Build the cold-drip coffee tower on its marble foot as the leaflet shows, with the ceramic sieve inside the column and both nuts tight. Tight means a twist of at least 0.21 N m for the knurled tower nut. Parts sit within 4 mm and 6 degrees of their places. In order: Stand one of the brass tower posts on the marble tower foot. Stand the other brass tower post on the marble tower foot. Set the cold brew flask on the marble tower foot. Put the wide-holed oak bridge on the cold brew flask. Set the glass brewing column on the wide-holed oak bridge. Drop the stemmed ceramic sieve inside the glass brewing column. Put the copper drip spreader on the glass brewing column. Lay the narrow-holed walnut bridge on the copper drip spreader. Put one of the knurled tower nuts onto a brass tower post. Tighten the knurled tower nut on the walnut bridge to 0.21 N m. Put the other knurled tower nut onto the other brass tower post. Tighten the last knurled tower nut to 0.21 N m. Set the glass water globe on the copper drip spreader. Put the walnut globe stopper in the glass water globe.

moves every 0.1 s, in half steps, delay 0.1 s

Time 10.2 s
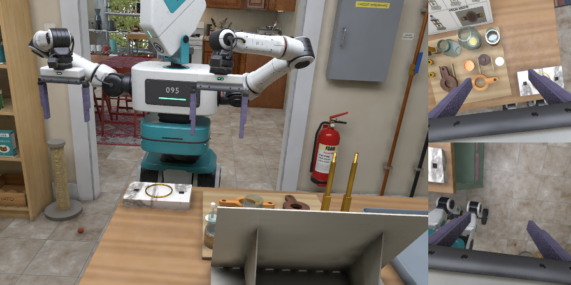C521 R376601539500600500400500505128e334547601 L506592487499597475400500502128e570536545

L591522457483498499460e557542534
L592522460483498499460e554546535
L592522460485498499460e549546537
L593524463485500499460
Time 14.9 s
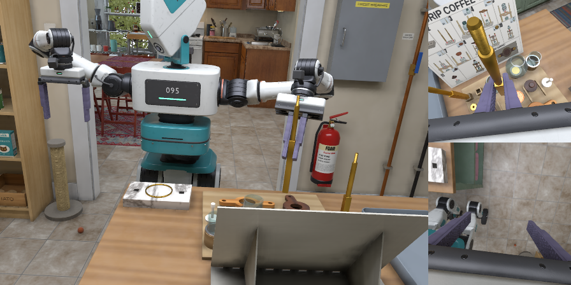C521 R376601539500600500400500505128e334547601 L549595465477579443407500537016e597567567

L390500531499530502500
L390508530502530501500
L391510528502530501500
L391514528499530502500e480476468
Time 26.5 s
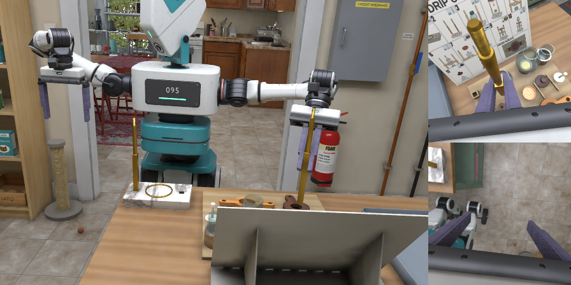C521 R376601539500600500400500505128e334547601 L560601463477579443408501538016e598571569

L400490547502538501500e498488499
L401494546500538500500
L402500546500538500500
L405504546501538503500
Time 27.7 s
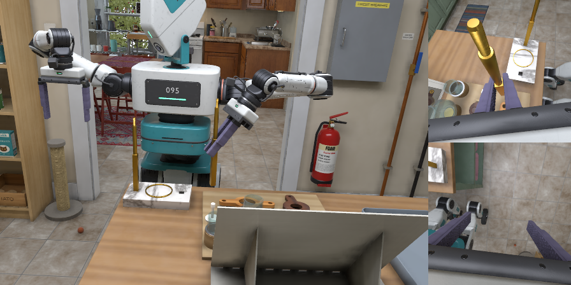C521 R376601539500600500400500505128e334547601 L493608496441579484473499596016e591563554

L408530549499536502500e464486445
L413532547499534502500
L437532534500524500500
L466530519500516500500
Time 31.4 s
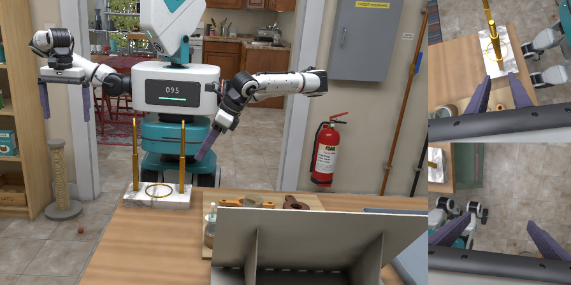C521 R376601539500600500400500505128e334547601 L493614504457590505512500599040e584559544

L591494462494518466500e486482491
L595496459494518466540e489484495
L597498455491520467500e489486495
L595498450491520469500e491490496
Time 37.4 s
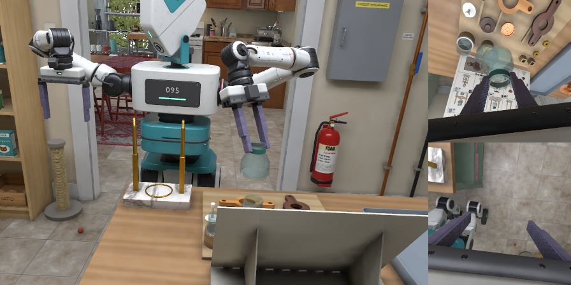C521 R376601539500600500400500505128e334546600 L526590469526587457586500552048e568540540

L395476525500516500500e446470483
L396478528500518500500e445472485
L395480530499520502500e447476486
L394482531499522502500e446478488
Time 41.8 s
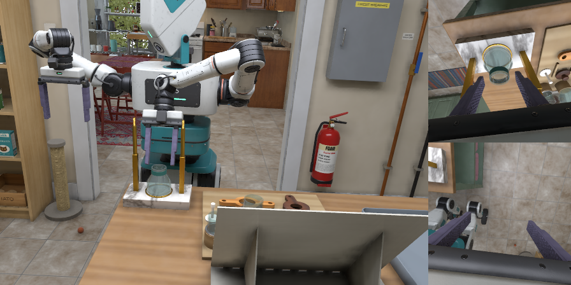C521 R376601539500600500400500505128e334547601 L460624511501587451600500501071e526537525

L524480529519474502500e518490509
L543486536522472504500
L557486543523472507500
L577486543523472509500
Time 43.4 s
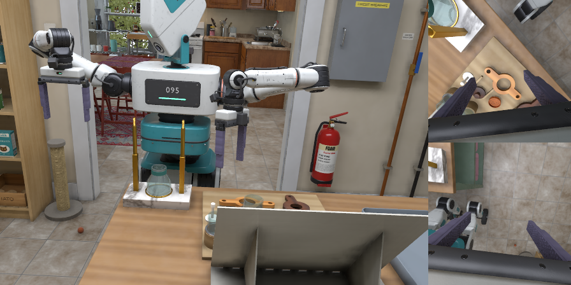C521 R376601539500600500400500505128e334547601 L518624510500599486556512582109e587558550

L563558457499466506500e526538528
L542550472498476504500
L520536485499484502500
L505520494
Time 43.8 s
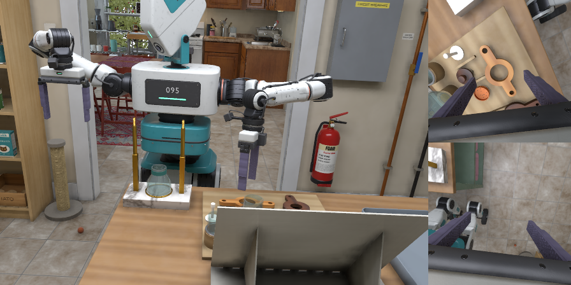C521 R376601539500600500400500505128e334547601 L531637501498599486533514594109e592566555

hold
hold
hold
hold
L500514496
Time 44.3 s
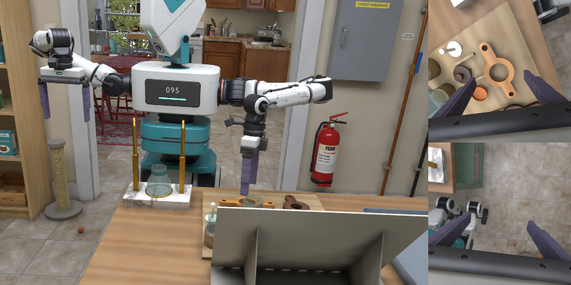C521 R376601539500600500400500505128e334547601 L532638500499599486531514594109e592567555

L501530494502500501500
L501540494
L499542493502500501500
L499538493
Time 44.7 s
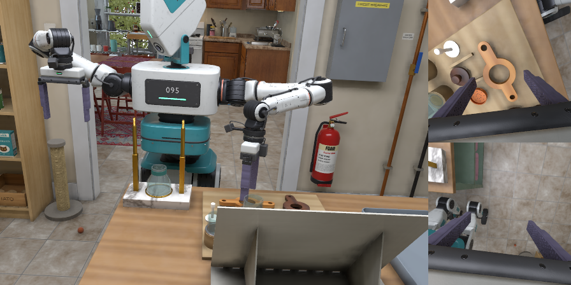C521 R376601539500600500400500505128e334547601 L532645499498599487531513594109e592569553

L500530496500500500467
L499518497
hold
hold
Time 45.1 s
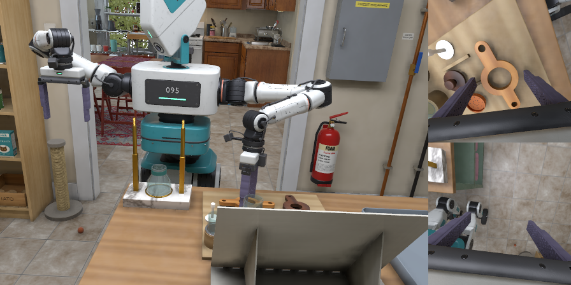C521 R376601539500600500400500505128e334547601 L531650498498599487531513594109e591570552

hold
hold
L500500500
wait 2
L500478500500500500490
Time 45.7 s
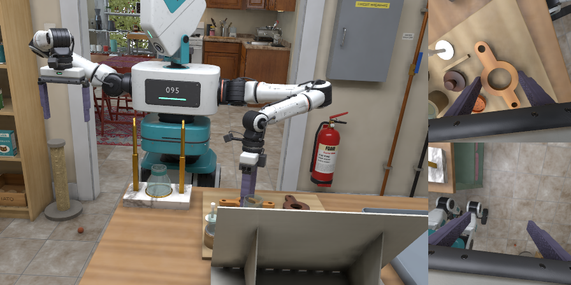C521 R376601539500600500400500505128e334547601 L531650498498599487531513594083e591570552

L498452499
L487426498500502500500e496474500
L475408497500504500500e488460492
L462402495502504501500e478454481
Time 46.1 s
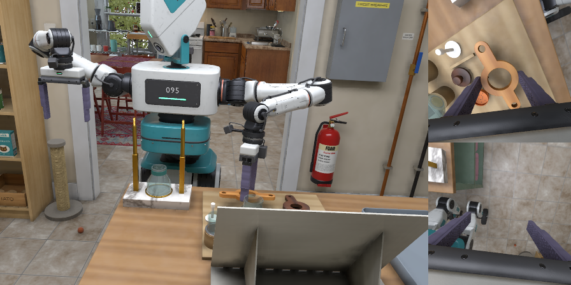C521 R376601539500600500400500505128e334547601 L530641498498599487531513594083e591567552

L453404495e467450471
L448406493503502499500e459450465
L444406493503502499500e452444466
L442408492504500500500
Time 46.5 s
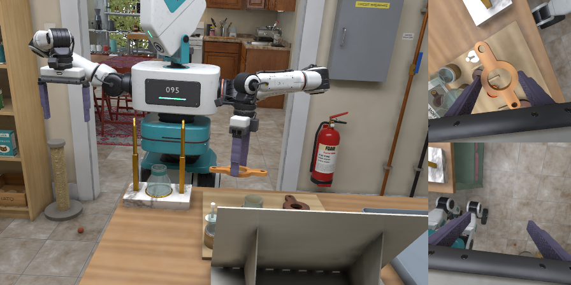C521 R376601539500600500400500505128e334547600 L521619497498599488533512594083e584556547

L442408492504500500500
L441410494504500500500
L439410498504498500500
L434414499505498498500e430446480
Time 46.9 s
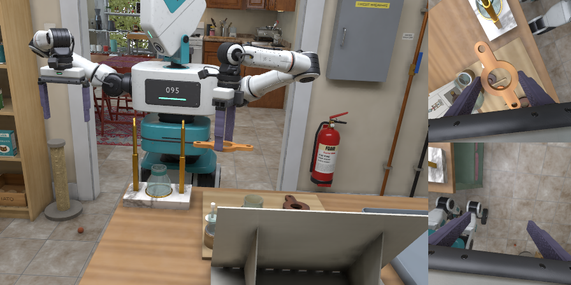C521 R376601539500600500400500505128e334546600 L508599495498600491533509594083e572545540

L428420503504498497500e424446483
L419432512503498499500e421456484
L411446519504498500500e417464487
L406464526507498499500e415470488
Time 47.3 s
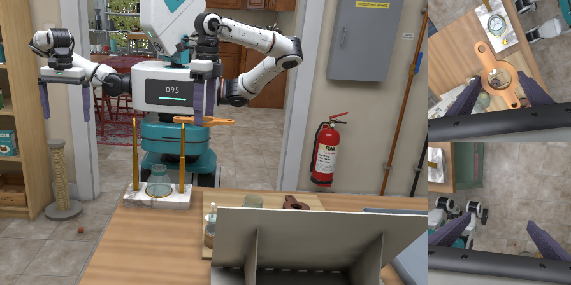C521 R376601539500600500400500505128e334546600 L491581497500600495532505595083e555534536

L399482531e417478489
L400500534504502500500e421486489
L406514535504504502500e429494491
L431526524502506501500e453502491
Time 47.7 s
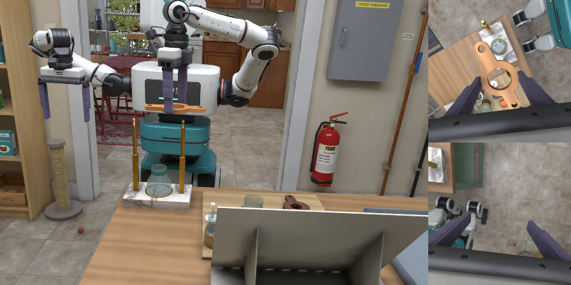C521 R376601539500600500400500505128e334547601 L467577505501600500532500595083e532528533

L460530514e476506491
L482520505499502502500e494504495
L496506500499502502500
hold
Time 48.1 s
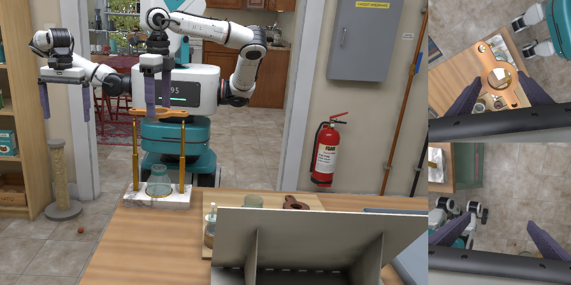C521 R376601539500600500400500505128e334547601 L459582508501600500535500594083e528529532

hold
L502516501
L503530499502500501500
L503538499
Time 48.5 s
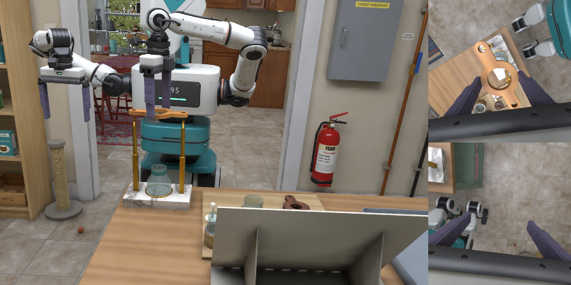C521 R376601539500600500400500505128e334547601 L459583508501600500535500594083e529529531

L501540498
L500538500
L500540500e505508494
L500550500e505510494
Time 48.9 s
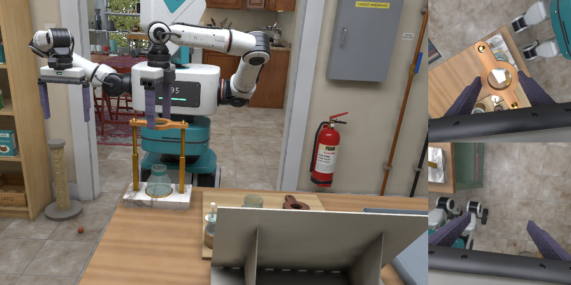C521 R376601539500600500400500505128e334547601 L459592507500600500535499594083e531533528

L500562500e506518487
L500570500e508522484
L500568500e505522485
L502560501
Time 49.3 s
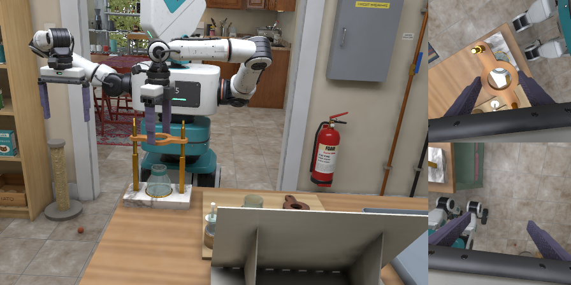C521 R376601539500600500400500505128e334547601 L459605507500600500535499594083e532536526

L500546500
L500526500
hold
hold
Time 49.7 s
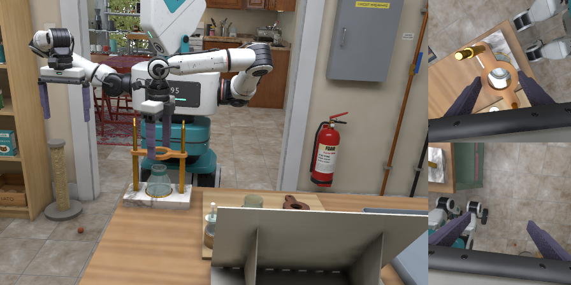C521 R376601539500600500400500505128e334547601 L459615507500600501535499594083e532540524

L500500500500500500517
hold
L500498500
hold
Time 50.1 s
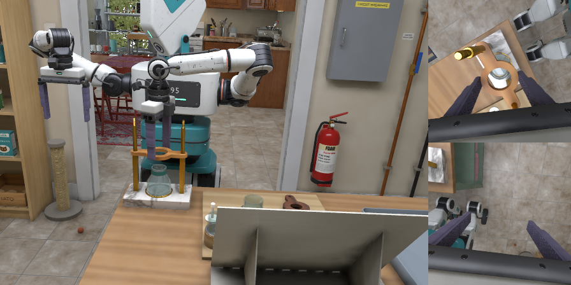C521 R376601539500600500400500505128e334547601 L459615507500600500535499594093e532540524

hold
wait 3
L500478500
L500454500
L500432500e496472518
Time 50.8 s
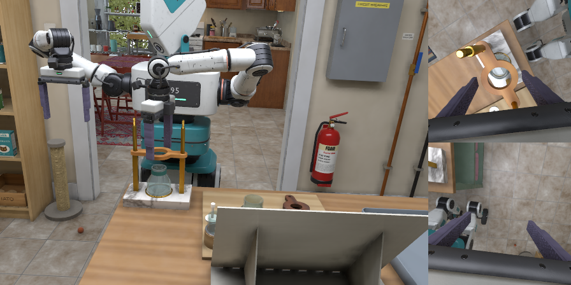C521 R376601539500600500400500505128e334547601 L459613507500600501535499594100e532540524

L500420500e494468522
L500416500e492472521
L500418500e489474519
L500418500e487474518
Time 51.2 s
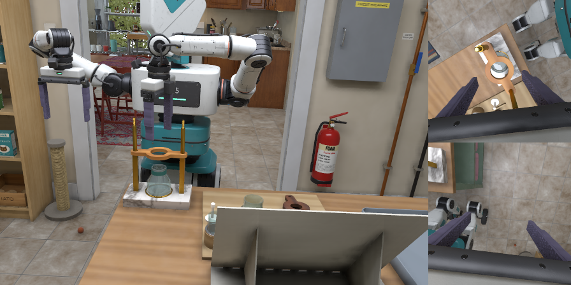C521 R376601539500600500400500505128e334547601 L459596507500600500535500594100e532533528

L503422493500498500500e488478516
L519444465502488505500e504494506
L538472434502476510500e521508497
L552496419502468510500e531518491
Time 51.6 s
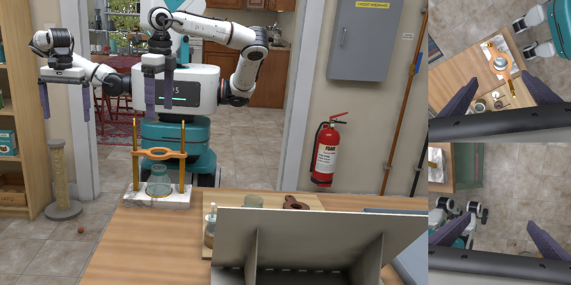C521 R376601540500600500400500505128e334547601 L461580504498600501531500595100e530529531

L557512418501466507478e535522488
L560528426501466507500e541524489
L561542434500468509500e550528493
L561554438497468510500e556530494
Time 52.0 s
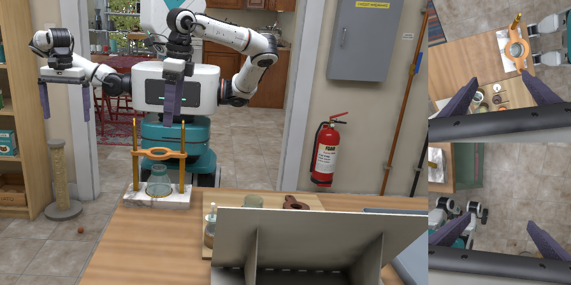C521 R376601539500600500400500505128e334547601 L473582487491600502507499600099e538534529

L558560444497468510500e557534496
L556564447497470510500e555536497
L557568450497474510500e551536500
L557568450497476507500
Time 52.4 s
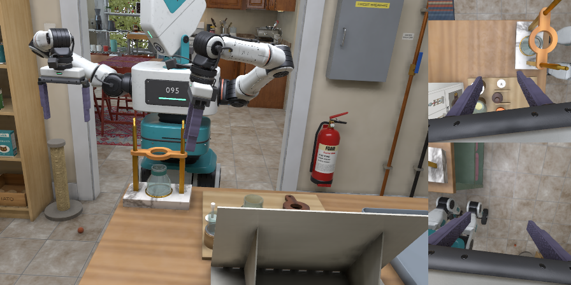C521 R376601539500600500400500505128e334547601 L486595474483599498483499598078e550542527

L555568449497478507500
L555568449497478505500
L556568447497478505500
L555568446497480505500e518532495
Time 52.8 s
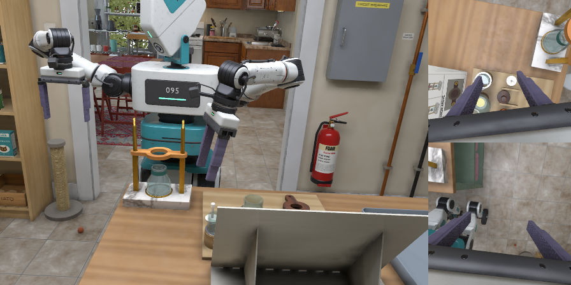C521 R376601539500600500400500505128e334547601 L499610462478597492465500594078e559551527

L550566446496480503500
L532554462497484501500
L513540477498490499500
L505520489498494499500
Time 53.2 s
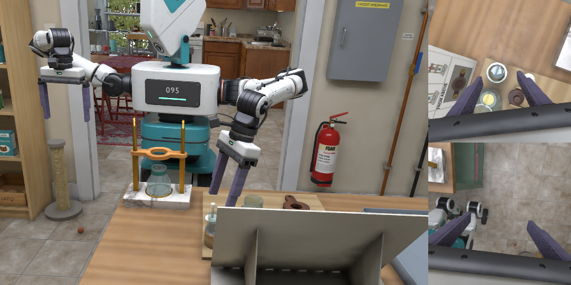C521 R376601539500600500400500505128e334547601 L508624452477597488452499588078e561558525

hold
L500500500
hold
L498502499
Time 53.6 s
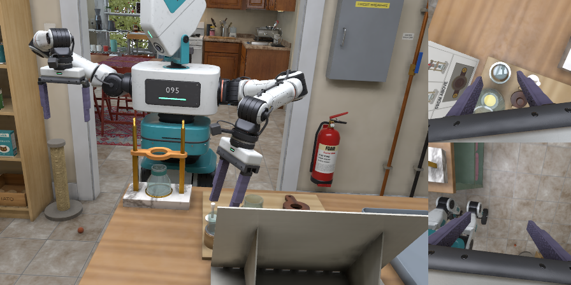C521 R376601539500600500400500505128e334547601 L509627450477597487450500587078e561559524

L496514498
L493528497
L491538496
L489540495
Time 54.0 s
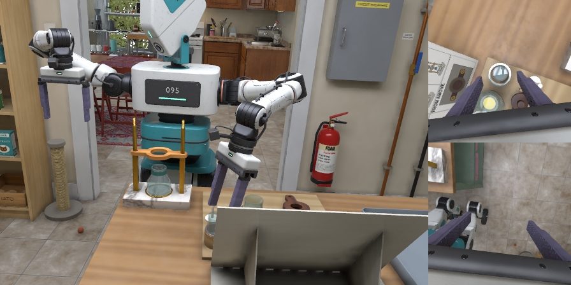C521 R376601539500600500400500505128e334547601 L508631450477597487450500587078e561561524

L491536496
L494530495500500500500
L497518496
hold
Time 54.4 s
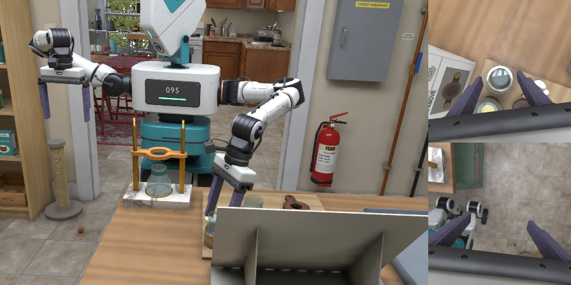C521 R376601539500600500400500505128e334547601 L506639449478597487450500587078e559564522

hold
L500500500500500500466
L500500500
hold
hold
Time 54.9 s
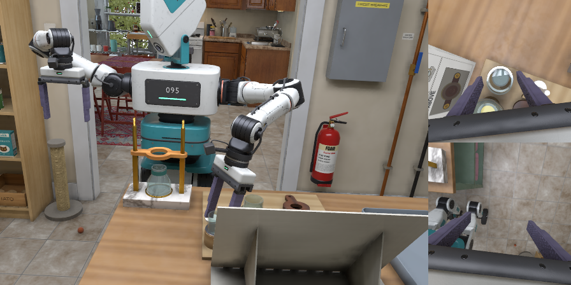C521 R376601539500600500400500505128e334547601 L506639448478597487450500587066e559565522

hold
hold
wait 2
L500480500500500500490e496486500
L500456500e496474505
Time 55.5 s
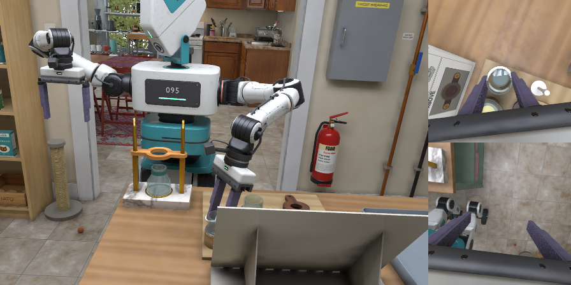C521 R376601539500600500400500505128e334547601 L506637448478597487450500587051e559564522

L497440501
L494436504500502500500
L477432520500510500500
L457430539500516500500
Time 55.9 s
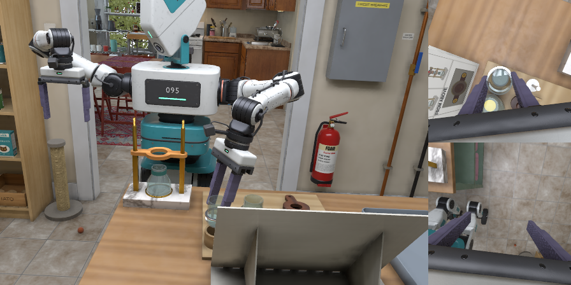C521 R376601539500600500400500505128e334547601 L504623450477597488453500588051e558558523

L443430550500520500500e488460507
L437430554502522501500e483460507
L436434556502526501500e481466507
L434438559502528501500
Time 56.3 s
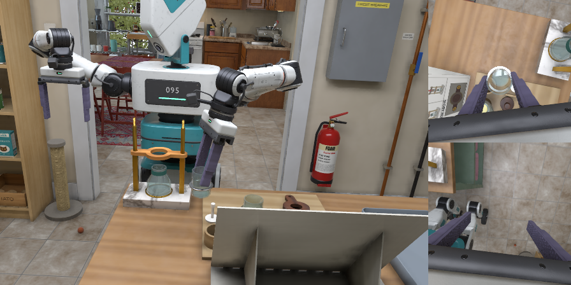C521 R376601539500600500400500505128e334547600 L491608462475597492469500595051e555549525

L433442566502530501500
L435448571500532500500
L437458576500532500500e483474507
L439466582502532501500e483476507
